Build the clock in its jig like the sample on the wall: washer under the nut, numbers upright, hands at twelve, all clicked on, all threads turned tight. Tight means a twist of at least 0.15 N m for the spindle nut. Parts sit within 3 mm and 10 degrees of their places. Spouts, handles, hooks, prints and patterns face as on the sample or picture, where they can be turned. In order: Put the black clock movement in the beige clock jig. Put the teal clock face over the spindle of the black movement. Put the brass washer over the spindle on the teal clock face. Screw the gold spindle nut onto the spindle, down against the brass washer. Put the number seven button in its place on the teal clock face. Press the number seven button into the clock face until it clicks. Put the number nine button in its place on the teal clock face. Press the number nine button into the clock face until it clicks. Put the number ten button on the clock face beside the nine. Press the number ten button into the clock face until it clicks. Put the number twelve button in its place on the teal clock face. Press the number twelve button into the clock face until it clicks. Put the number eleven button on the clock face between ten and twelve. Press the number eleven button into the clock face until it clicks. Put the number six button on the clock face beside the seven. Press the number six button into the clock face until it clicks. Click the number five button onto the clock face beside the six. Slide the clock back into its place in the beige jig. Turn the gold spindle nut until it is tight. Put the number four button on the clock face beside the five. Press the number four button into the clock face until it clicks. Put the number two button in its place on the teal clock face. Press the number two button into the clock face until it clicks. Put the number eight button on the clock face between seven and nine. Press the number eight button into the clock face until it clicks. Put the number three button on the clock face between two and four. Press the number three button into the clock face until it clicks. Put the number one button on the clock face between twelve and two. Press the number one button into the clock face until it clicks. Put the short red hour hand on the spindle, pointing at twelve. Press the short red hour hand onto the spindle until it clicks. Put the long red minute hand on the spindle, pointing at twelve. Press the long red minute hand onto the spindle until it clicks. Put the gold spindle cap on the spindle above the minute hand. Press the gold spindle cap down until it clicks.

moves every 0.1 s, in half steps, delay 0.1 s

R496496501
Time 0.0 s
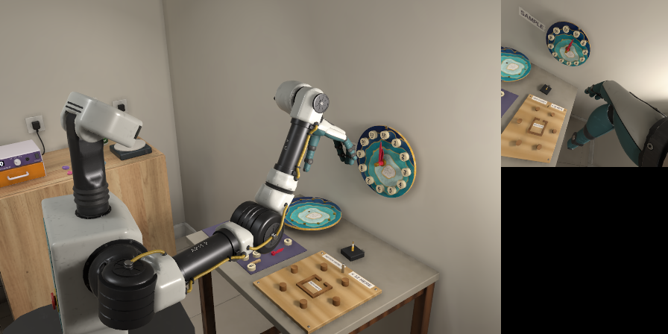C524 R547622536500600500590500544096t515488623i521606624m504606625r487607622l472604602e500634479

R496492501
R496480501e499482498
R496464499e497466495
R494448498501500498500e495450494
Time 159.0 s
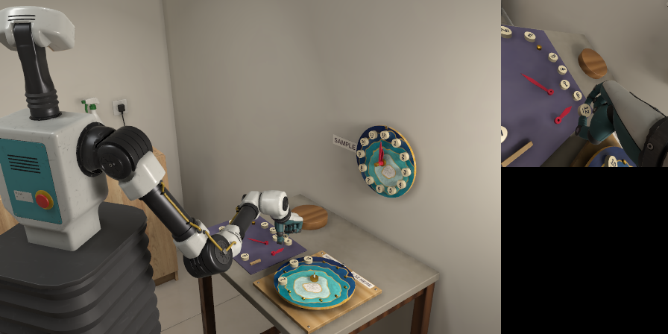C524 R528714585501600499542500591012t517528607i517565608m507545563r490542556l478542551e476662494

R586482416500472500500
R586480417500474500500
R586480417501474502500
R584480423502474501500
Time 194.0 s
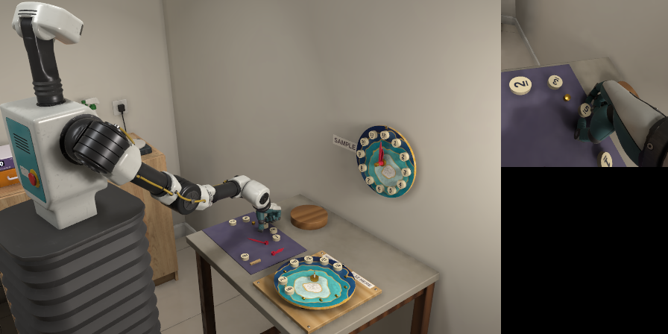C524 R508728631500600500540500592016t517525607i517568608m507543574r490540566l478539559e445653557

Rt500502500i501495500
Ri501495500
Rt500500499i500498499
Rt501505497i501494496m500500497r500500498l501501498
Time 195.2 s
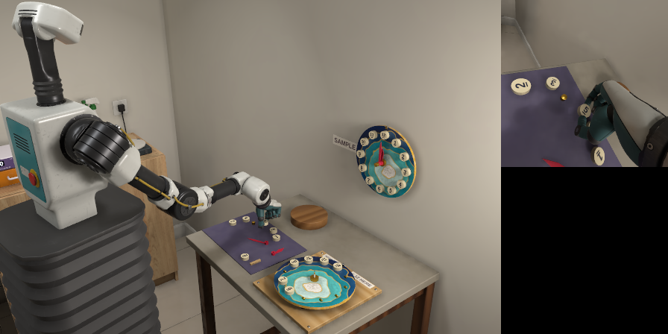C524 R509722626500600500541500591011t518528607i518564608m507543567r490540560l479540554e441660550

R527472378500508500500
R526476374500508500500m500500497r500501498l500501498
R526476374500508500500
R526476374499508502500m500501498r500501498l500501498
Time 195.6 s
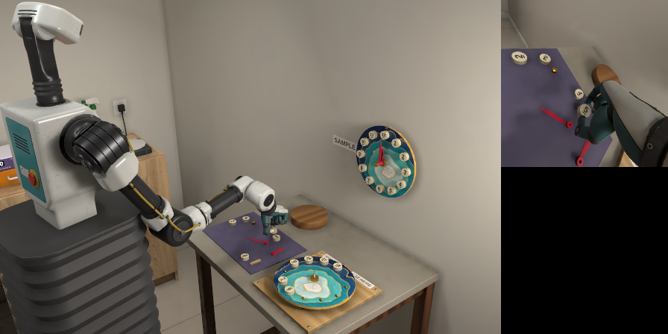C524 R514717602500600500546500589011t518528607i518564608m507543564r490541558l478541552e440670530

R525476376499508502500
R526476374500508500500
R526478374500508500500r499502499
R526476374500508500500
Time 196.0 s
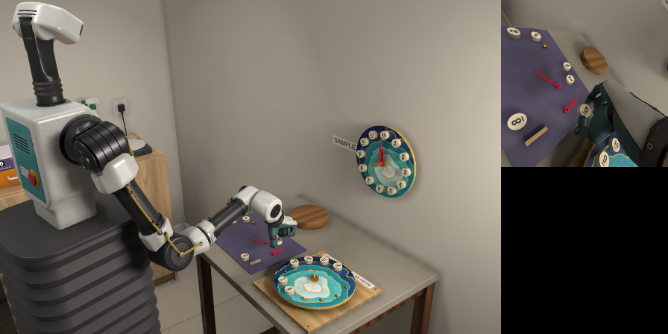C524 R519713576500600500551500586012t518528607i518564608m507544563r490542556l478542551e445672505

R526476374500508500500
R526476374498508499500
R526478374499508502500
R526484374499510502500
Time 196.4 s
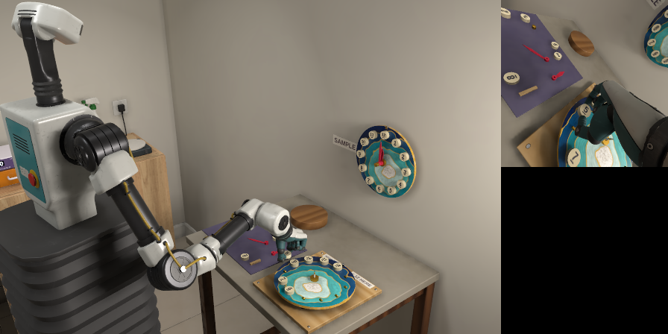C524 R525709551500600500556500583012t518528607i518564608m507544563r490543556l478542551e451661476

R527490377500510500500
R525496382498508499500
R523502396498506499500
R516512427500504500500
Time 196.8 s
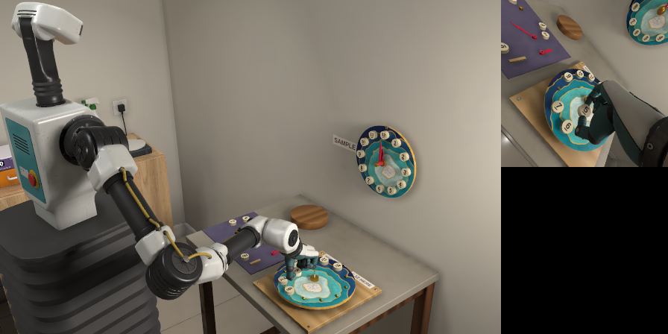C524 R530708526500600500561500579012t518528607i518564608m507544563r490543556l478542551e458639453

R510518455500504500500
R503512482
R501504496
hold
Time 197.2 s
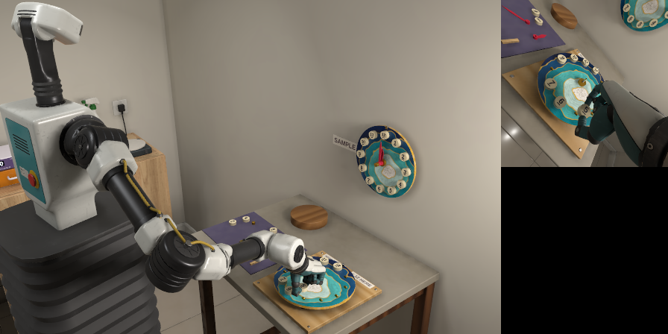C524 R532711518500600500562500578012t518528607i518564608m507544563r490543556l478542551e459635451

hold
hold
R499510502500502500500
R501524502500506500500
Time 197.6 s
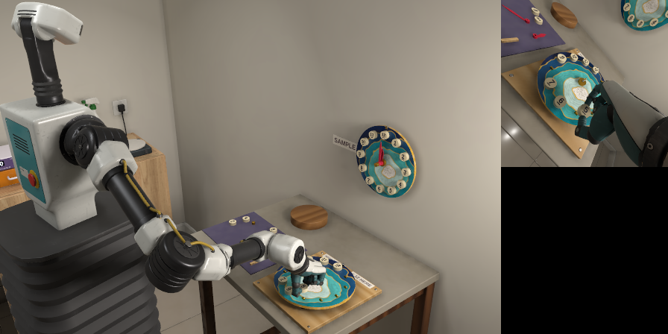C524 R532711518500600500563500578012t518528607i518564608m507544563r490543556l478542551e458637452

R501532502
R501532504498504499500
R499526504
R498516501
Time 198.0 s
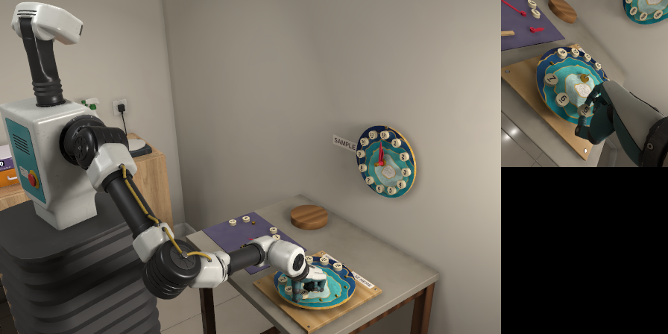C524 R532718518499600499565501576012t518528607i518564608m507544563r490543556l478542551e455645456

R498504499501500498500
hold
hold
Rt500508496i502490495
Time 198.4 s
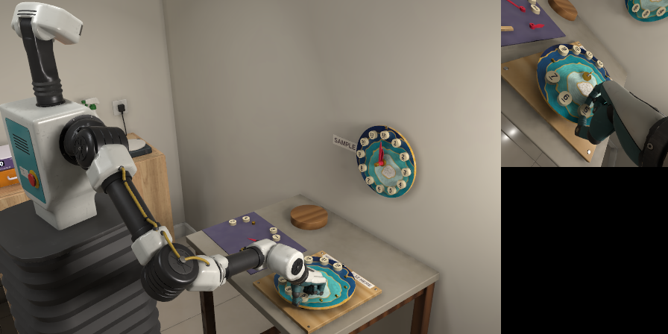C524 R532719518500600500565500576012t518528607i518564608m507544563r490543556l478542551e454646456

R499496502t500503499i501496499
R499494502t500499500i500501500
R499492502t499496500i499503500
R498488501t499494500i499505499
R499486504t499492500i499508499m500499505r500498504l500498504
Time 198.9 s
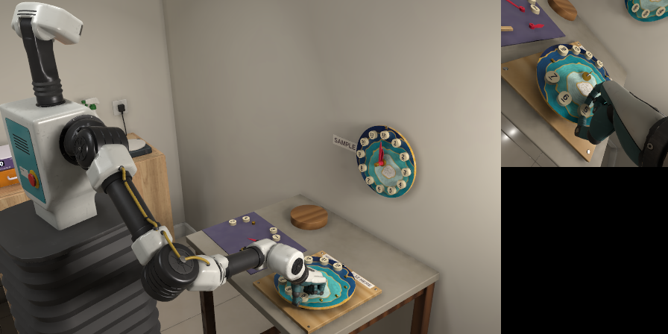C524 R532719518500600500565500576015t517525607i517567608m507544563r490543556l478542551e454645456

R501486509t499496500m500500506l500499503
R506490514i500503500m500501507r500498507l501498506
R514492523t500501499m500500506
R519496527i500499500m500499505r500500502l500500503
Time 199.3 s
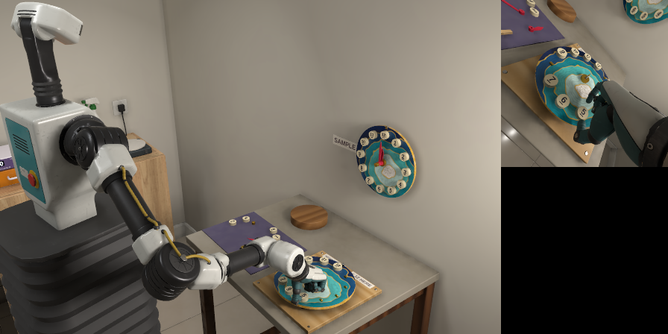C524 R533717520500600500565500576024t516520607i517573608m507545570r490541561l478540555e455646458

R515496526r500500502l500500502
R512500522t500504499r500500502l501499502
R509510519t500506498l501499502
R509520517t500508497r500500502
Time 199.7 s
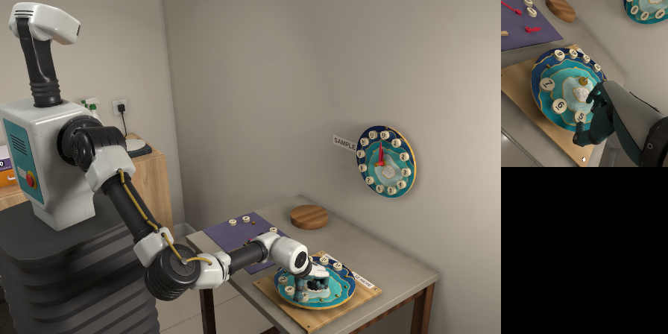C524 R535717521500600499565501576028t517515609i517573608m507543574r490541564l479539558e456650461

R508526515t500511496l500500501
R507532517t500512496m499500501r500499501
R505532516t500513496
Rt500514496
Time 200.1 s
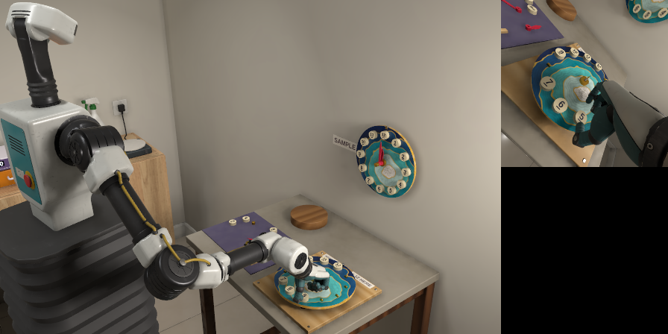C524 R535718521500600497565502576027t517515607i517573608m506543574r490540566l478539560e456651464

hold
hold
R511514520
R510498522t500512497
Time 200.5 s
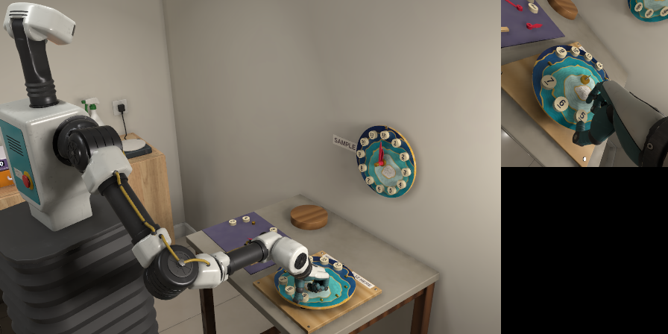C524 R535718521499600497565503576026t517517607i517573608m506543574r490540566l478539560e456651464

R510488522t500513498
R508478523
R504466526
R502454534t499515495
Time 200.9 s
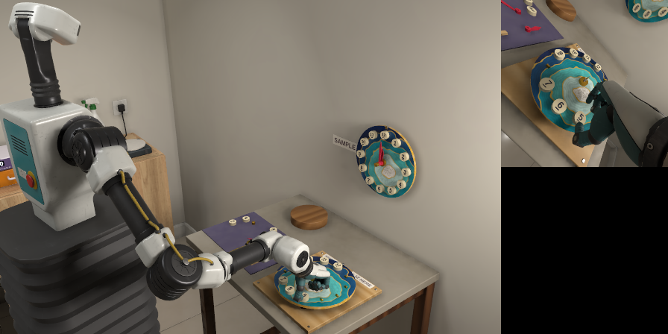C524 R535716522499600498565502576029t517514610i517573608m506543574r490540566l478539560e456648461

R494452561503498497500
R488458595503496497500
R484470629505496497500t505518493
R482482655507496498500t510522491
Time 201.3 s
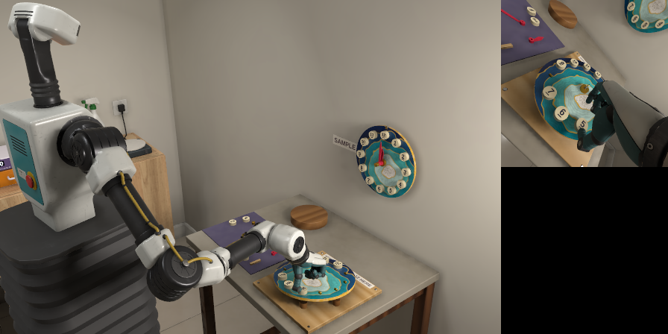C524 R532710530500600496564503577040t501503613i517573608m506543574r490540566l478539560e455654466

R480492676509496499500t518527489
R492500663504494495500t497530487
R497504662509494497500t499533486
R508504500500500500500t507540485i499506500 B500500500
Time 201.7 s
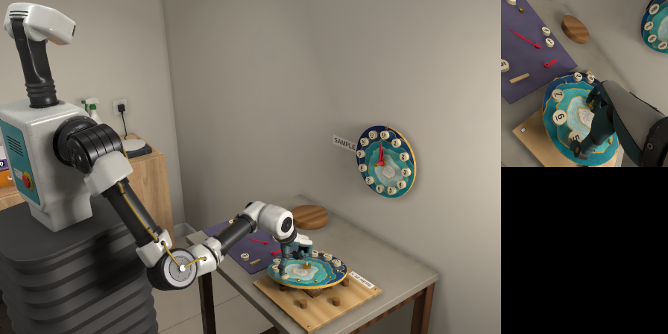C524 R526711553498600493560507579064t504479615i517573608m506543574r490540566l478539560e450667493

R510498482500502500500t514546487
Rt510544484
hold
Rt500532483
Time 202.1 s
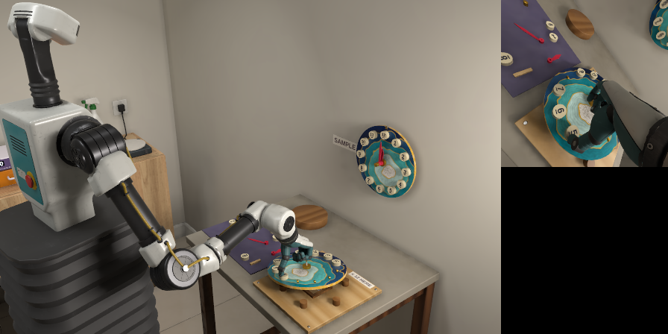C524 R526712547496599489560511579051t519495618i516578608m506543574r490540566l478539560e451665486

hold
Rt500530484
hold
Rt499529484
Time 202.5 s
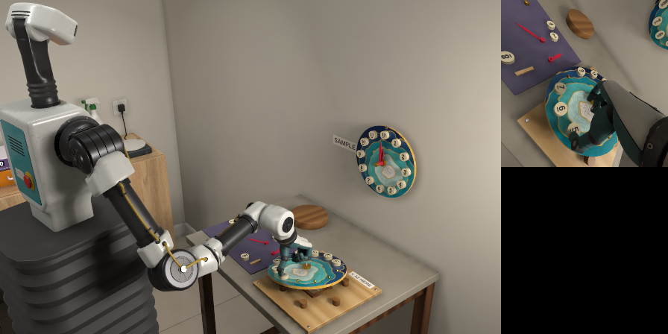C524 R525712546496599489560511579048t519498616i516578608m506543574r490540566l478539560e451665486

Rt498529485
Rt498529485
Rt499517497
Rt496503504
Rt496504504
Rt496507504
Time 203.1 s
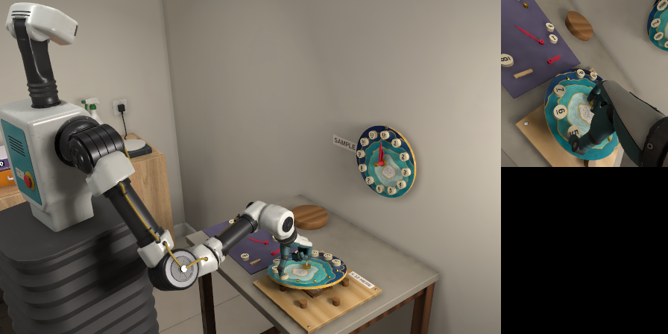C524 R526712549497600491560509579058t516488618i516578608m506543574r490540566l478539560e451666487

Rt499510502
hold
hold
hold
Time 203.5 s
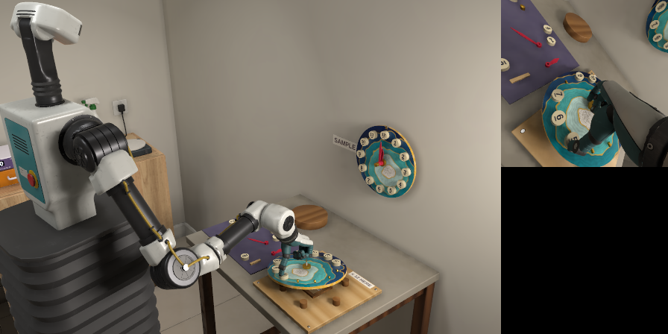C524 R527711549497600492561508579059t515486619i516578608m506543574r490540566l478539560e451666486

hold
hold
R501498504t499511501
R496498499
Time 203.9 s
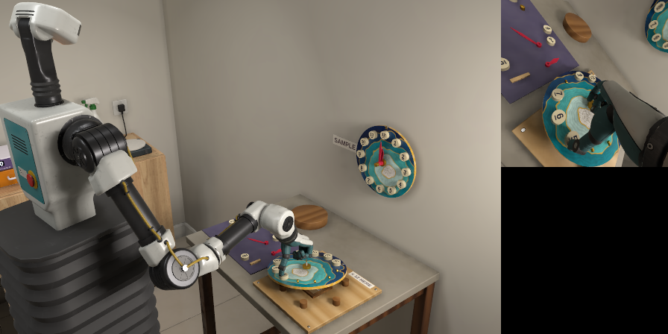C524 R526711549497600492561508579058t515488619i516578608m506543574r490540566l478539560e451666486

R496498493
R495498490t499508501
R493498488t499506501
R493500489
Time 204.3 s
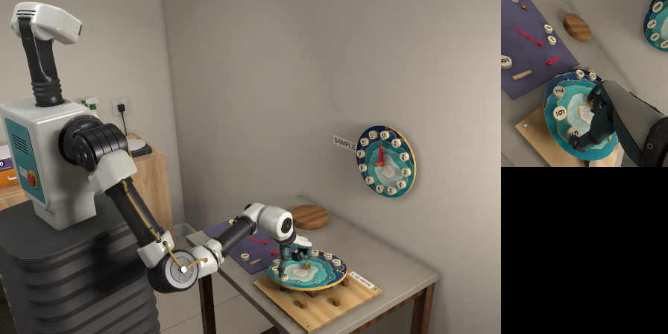C524 R525711547498600493561507579051t515495620i516578608m506543574r490540566l478539560e450664481

R494498492
hold
hold
hold
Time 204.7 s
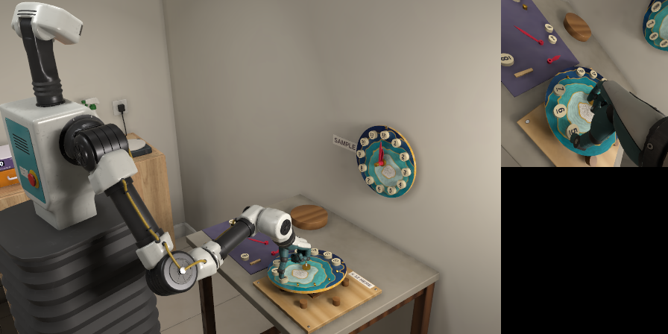C524 R525711546498600493561506579049t514497620i516578608m506543574r490540566l478539560e450664479

hold
R498488499501504496500
R497478497504508495500
R495470496504510493500
R495470496504510493500
